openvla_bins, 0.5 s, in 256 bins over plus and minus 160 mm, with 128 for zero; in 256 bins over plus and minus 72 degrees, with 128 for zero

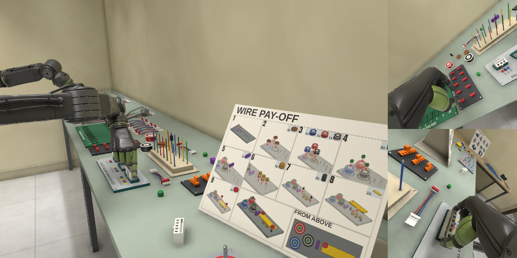R -205 133 1083, 6 97 22, 41 18 -90, 52, tips 15 2 124, 15 92 127, 6 45 63, -10 43 56, -22 42 51. L -443 -59 1365, 6 96 26, -90 17 -41, 6, tips 15 -32 124, 16 -61 125, 6 -44 74, -10 -40 66, -22 -39 60. Base. Camera 424, -5 -97 -24

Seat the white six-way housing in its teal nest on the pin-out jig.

128 129 128 128 128 128 100 127 114 129 128 135 128 128 128 128 128 128 128 128 128 128 128 128 128 128 128 128 16 128 128 128 128 128 128 128 128 128 128 128 128 128 128 128 128 128 128
